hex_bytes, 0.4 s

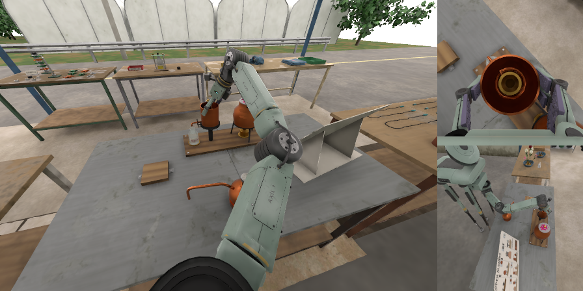R -46 319 657, -45 87 21, 42 0 91, 88. Base. Head -15 40. Camera 1325, 0 64 77, 100 0 0

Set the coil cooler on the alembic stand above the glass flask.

8018008197FC80880115E800800800800800
